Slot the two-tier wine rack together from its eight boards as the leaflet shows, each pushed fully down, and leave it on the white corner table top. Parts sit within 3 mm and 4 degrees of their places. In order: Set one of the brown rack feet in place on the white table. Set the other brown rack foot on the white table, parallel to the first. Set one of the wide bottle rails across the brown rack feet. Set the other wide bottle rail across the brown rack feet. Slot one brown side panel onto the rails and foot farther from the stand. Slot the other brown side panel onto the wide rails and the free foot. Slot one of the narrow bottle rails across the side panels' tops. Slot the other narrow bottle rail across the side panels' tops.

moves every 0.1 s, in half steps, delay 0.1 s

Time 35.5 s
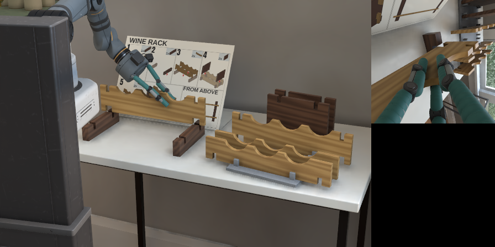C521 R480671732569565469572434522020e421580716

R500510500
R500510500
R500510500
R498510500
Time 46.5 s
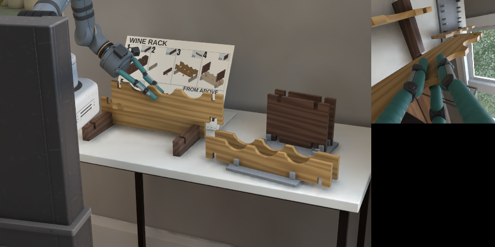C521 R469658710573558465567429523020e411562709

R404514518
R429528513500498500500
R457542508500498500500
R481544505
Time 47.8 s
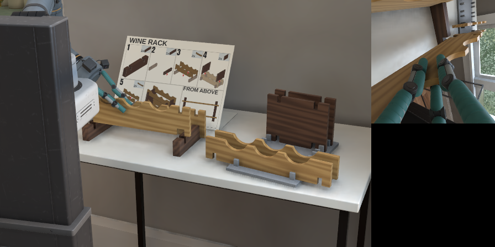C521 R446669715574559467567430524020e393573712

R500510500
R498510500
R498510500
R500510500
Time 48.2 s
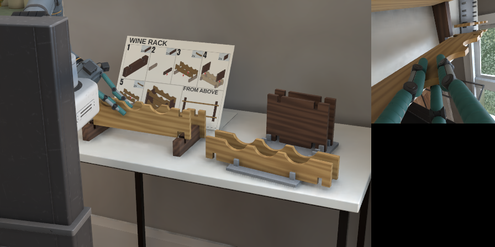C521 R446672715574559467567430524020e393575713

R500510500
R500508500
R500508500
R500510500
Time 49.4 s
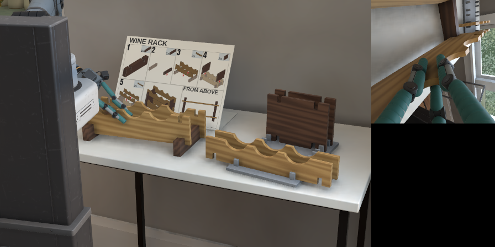C521 R446679715575557467565429525020e393583714

R502510500
R500508500
R500510500
R500508500
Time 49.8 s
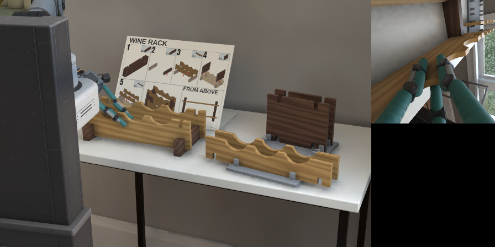C521 R447681715574559467567430524020e394584714

R498504500
hold
hold
R496502501
hold
R496500503
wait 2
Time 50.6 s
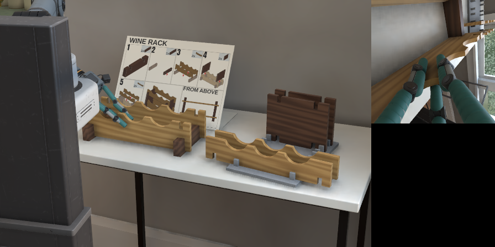C521 R447682715574559467567430525020e393585715

R498500500
hold
hold
R498502500500500500520
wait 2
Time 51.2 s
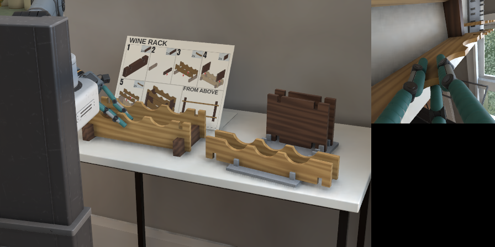C521 R446682715574559467567430524022e393585715

hold
hold
hold
R502488500
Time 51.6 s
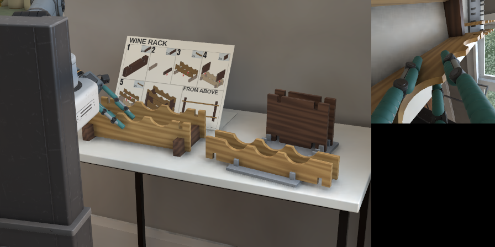C521 R446682715574558467567430524040e393585715

R502468500
R506444499
R514424500
R538426498e526436482
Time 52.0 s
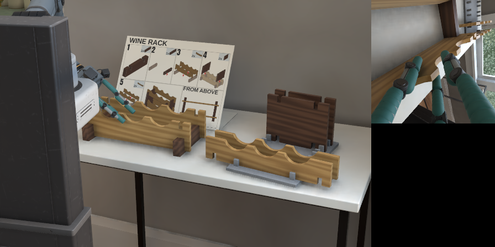C521 R447675715574559467567430524040e394578714

R570442496e549456487
R594462494500504498500
R604476495500506498500
R604482495
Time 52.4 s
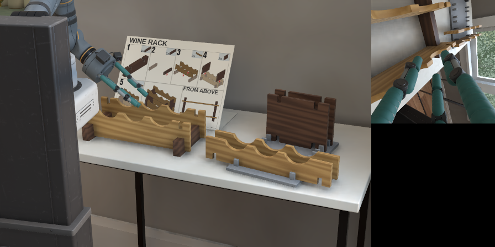C521 R460662714574559467567430523040e404567711

R602484495500502500500
R602482493500502500500
R604482495500502498500
R607484496502502498500
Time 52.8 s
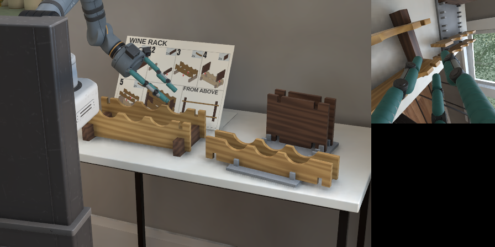C521 R483658713572559464568430522040e421564709

R604484495502502500500
R604482495502502500500
R602484495
R602484495500502498500
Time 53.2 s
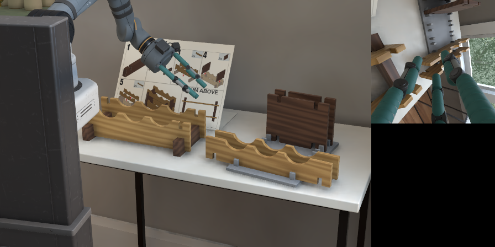C521 R507654712572559463568430520040e438564707

R605484497
R605484497502502500500
R602482495
R602482495502502500500
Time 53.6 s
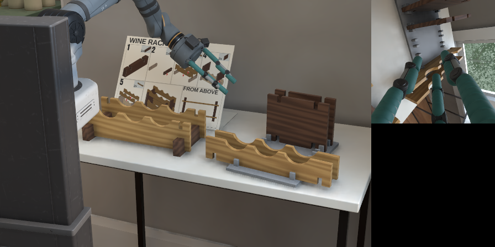C521 R530651710571559461569430518040e454567703

R603484497
R603484497502500498500
R599484498502500498500
R579492498
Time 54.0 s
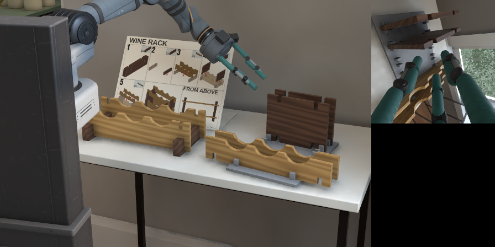C521 R553647709570559460569430517040e469574699

R551508501502500500500
R525512504
R509508505
hold
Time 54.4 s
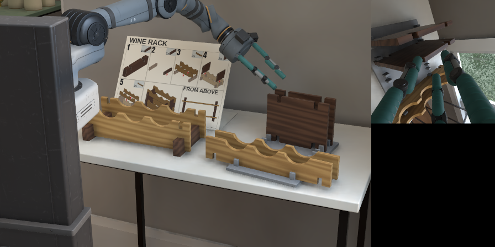C521 R565648708569559459569430515040e478582697

hold
hold
R500518502
R500536502
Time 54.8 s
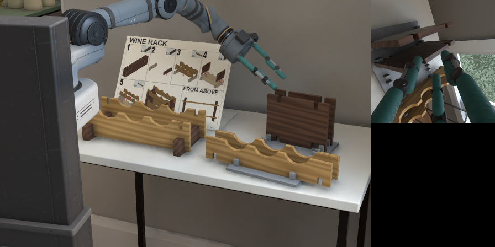C521 R565648708570559460569429516040e478582697

R502548502
R500554502
R500552502
R500542500
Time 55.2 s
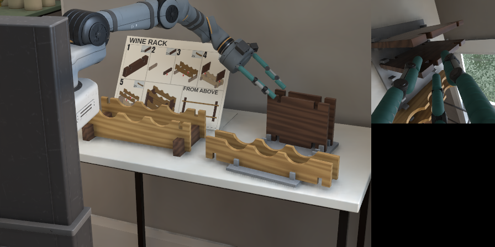C521 R565658709570559459569429516040e479591697

R500524500
hold
hold
R500500502502500500460
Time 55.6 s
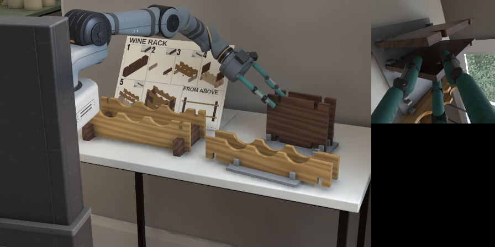C521 R565663708570559460569429516040e479596697

hold
hold
hold
hold
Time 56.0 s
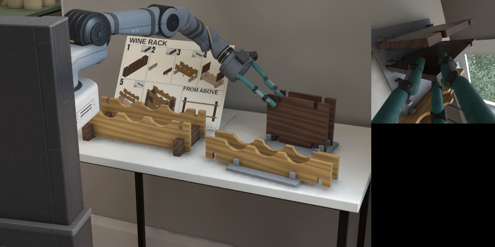C521 R565663709570559460569429515026e479596697

hold
R502500502500498498500
R503500504
R503498504
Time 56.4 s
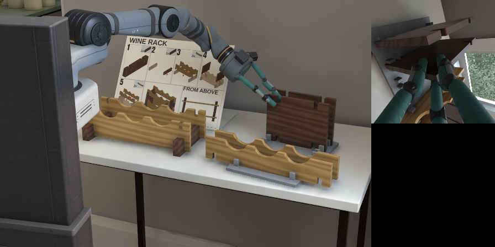C521 R565663708570559459569429515021e479596697

R503486506
R503472506
R503462506
R502458502
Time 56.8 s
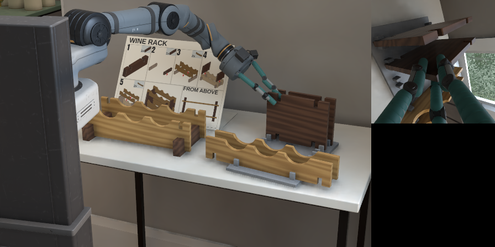C521 R565661708569560459570430515020e479593697

R494460489
R485464470
R480468461
R485474466
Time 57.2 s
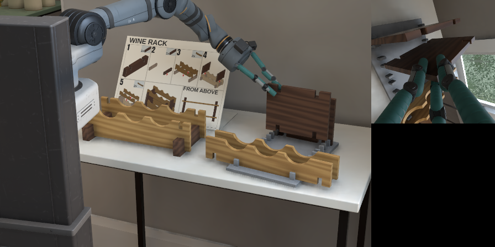C521 R564653705571559461568429516020e477580696

R493486481
hold
hold
hold
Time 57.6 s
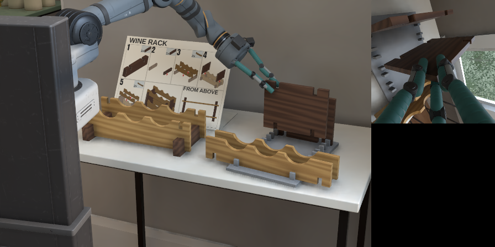C521 R562650701570559460569429515020e475574695

hold
R500478500
R496456501
R478438503500494498500
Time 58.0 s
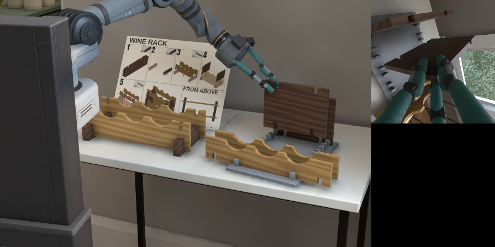C521 R562648701570559460569429515020e475573694

R456434506498486498500
R427454509498478498500e428426489
R405482512498472498500e413434487
R395496514496468499500e413446487
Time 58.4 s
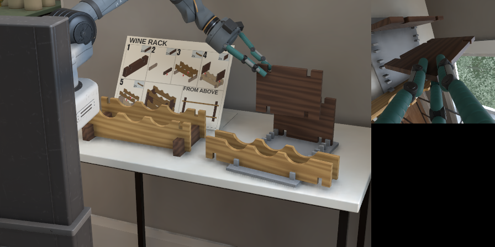C521 R553636702575559469566428523020e465557692

R395500514496470499500
R397502513496470501500
R397500513496468501500
R397500513496468499500
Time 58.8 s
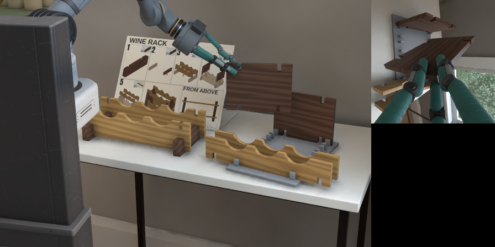C521 R530636706581558489557428540020e446546688

R395500516496470499500
R395500516498468498500
R397502515498468498500
R397500515498468498500
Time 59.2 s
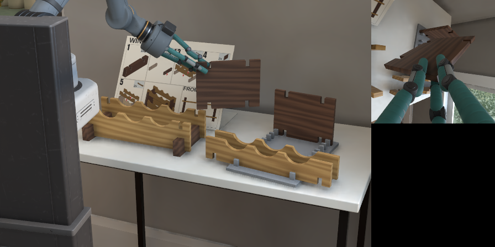C521 R506636709581558510544428554020e431540683

R397500517498468498500e438486477
R395500518498468498500e433494470
R395500516498468498500e430498464
R393500514500466498500
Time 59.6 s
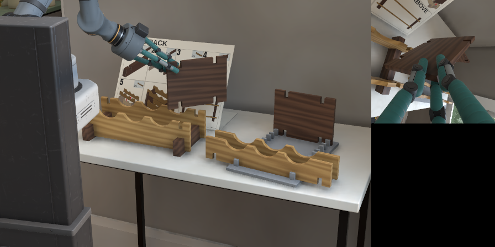C521 R483637713576557530529429564020e417537678

R393500514500466498500
R395502516498468498500
R395500518498468498500
R393500516500466498500
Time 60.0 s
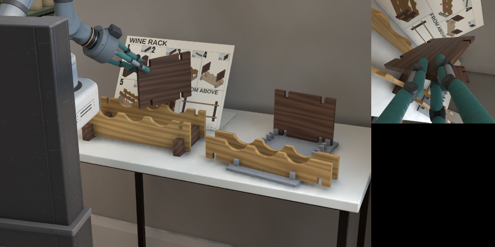C521 R459637716567557548511429570020e405537672

R393500514502466500500
R395500514500466500500
R395500516500466498500
R397500515500468498500
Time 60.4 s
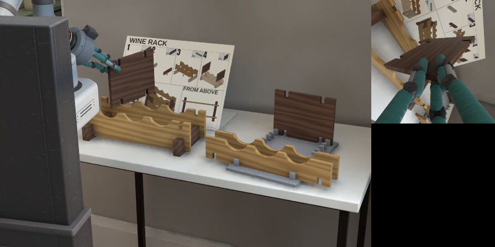C521 R435637720552557564492429570020e395536667

R405502514500470498500
R433508510502478500500
R462516504502488500500
R484512502500494500500
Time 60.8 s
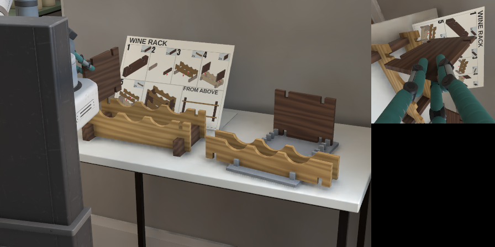C521 R416638722537557573476429567020e387537663

R496504501500498500500
hold
hold
Re492506447
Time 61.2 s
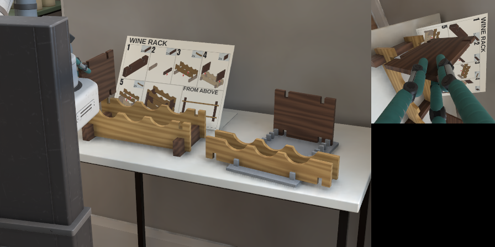C521 R414640723535557574475430566020e387539664

R500498500504500499500
hold
hold
hold
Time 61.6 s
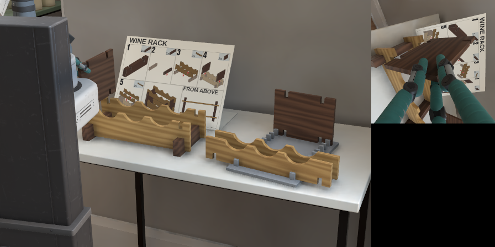C521 R413640722535556575475429565020e386540658

R502500502498500500500
R502500500498500502500
hold
R500502502
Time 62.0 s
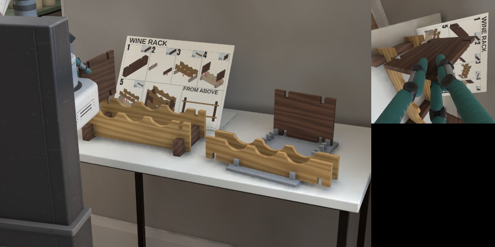C521 R414640723535558574476430567020e386539658

R498506500
R498508498
R500510500
R502510500
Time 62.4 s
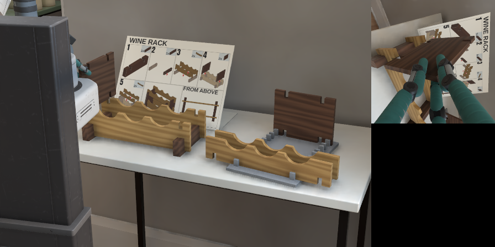C521 R414642723535558574476430567020e386541659

R500510500
R500508500
R500508500
R500510500
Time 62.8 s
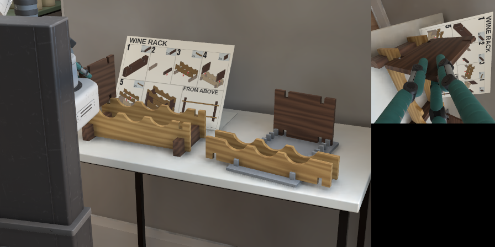C521 R414644723535558574476430567020e387543661

R500510500
R500510500
R500510500
R500510500
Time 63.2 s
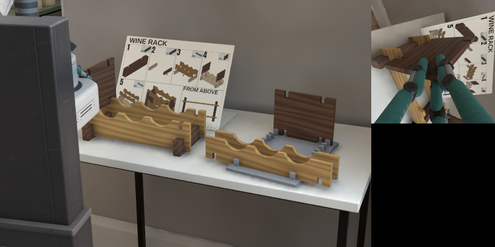C521 R414647723535558574476430567020e387545662

R500508500
R500510500
R500510500
R500510500
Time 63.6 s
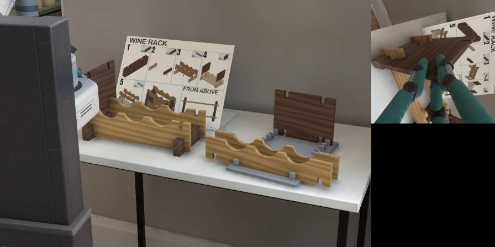C521 R414649723535558574476430567020e387548664

R500510500
R500510500
R500508500
R500508500
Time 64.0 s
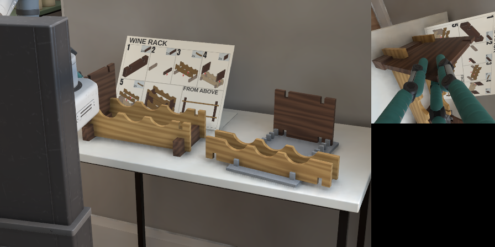C521 R414652723535558574476430567020e388550665

hold
hold
hold
R500500500
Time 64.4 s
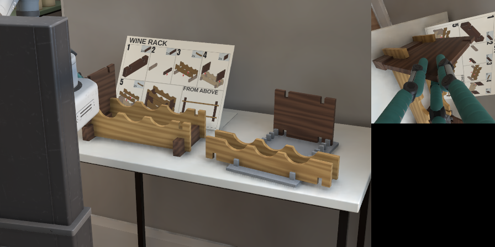C521 R414652723535558574476429567020e388551666

hold
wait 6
R500500500500500500520
hold
hold
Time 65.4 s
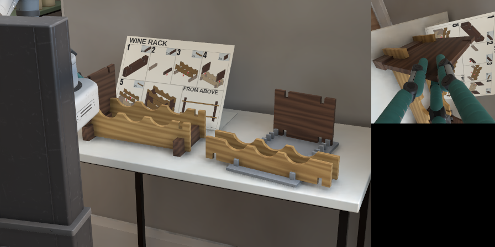C521 R414652723535558574476430567020e388551665

hold
hold
hold
hold
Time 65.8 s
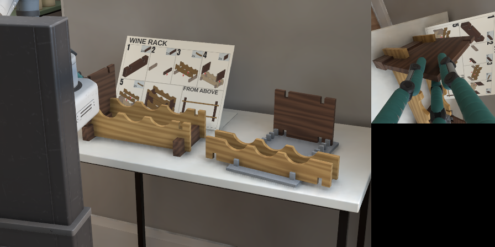C521 R414652723535558574476429567031e388551665

hold
R500494500
R500478502
R502456502
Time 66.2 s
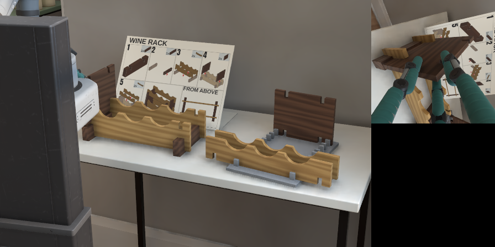C521 R414651723535558574476429567040e388550665

R506430501
R518418501500504500507
R551432501500514500500
R583458500500524502500
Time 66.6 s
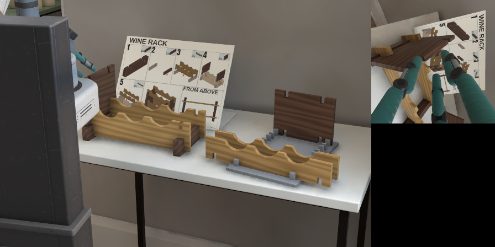C521 R417636723537558573477429567043e387538657

R603486501501528504500
R611502502500530502500
R613508499502530502500
R611510500502530502500
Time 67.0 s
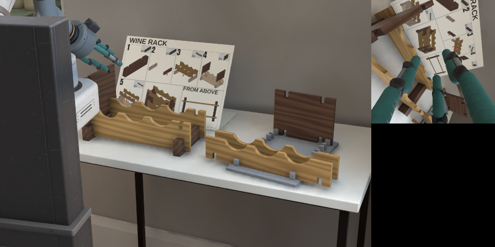C521 R440634723550559564494429570047e394534657

R611510498502530502500
R609510498502530502500
R609510498502532502500
R609508500502532502500
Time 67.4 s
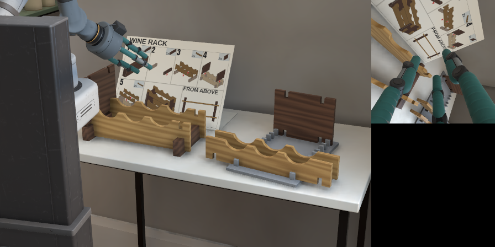C521 R464636723562559552511428568047e404538664

R609508498500530502500
R609508498502530502500
R609510498502530502500
R609510498502530502500
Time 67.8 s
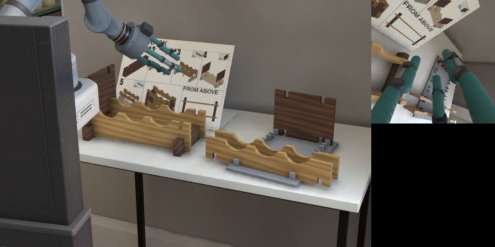C521 R489638722572559536528428563047e416542672

R609508500502530502500
R607508500502528500500
R607508498504528499500
R607510498504530501500
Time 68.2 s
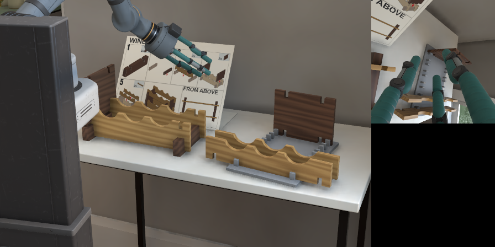C521 R513640722578560519543427554047e430547681

R609510498504530501500
R609510500502528500500
R609508498502528500500
R609506498504530499500
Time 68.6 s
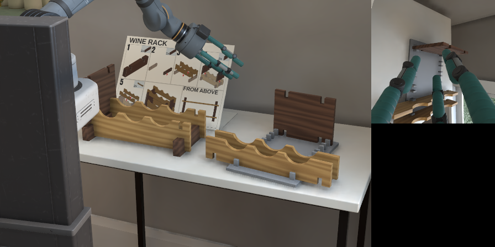C521 R537643721580561502555427541047e447555689

R609506500504530499500
R605508501504528499500
R597508500504524497500
R589508499504522497500
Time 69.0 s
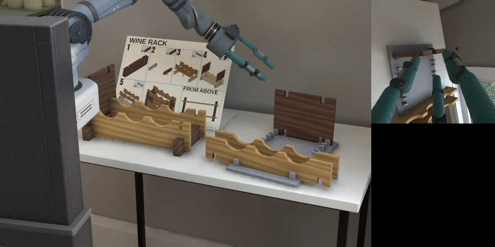C521 R561645721578561485563426525047e466567695

R567512500504516497500
R541520502502508498500
R519514503502504498500
hold
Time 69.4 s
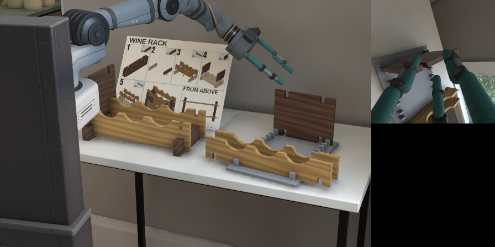C521 R573648721576561477565426517047e479584696

hold
hold
R500512500
R500524498
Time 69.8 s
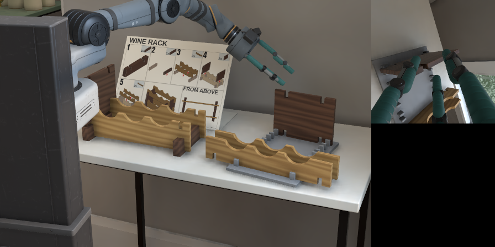C521 R573648721576561477565425516047e480585696

R502534498
R502540498
R500544498
R500544500
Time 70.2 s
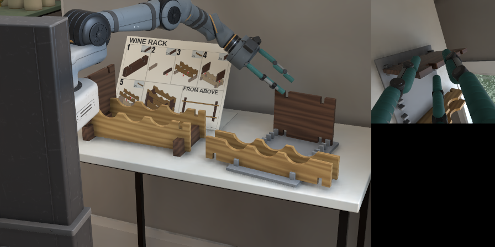C521 R573656720576561477565425516047e480590696

R500538502
R500528500
R500516500
hold
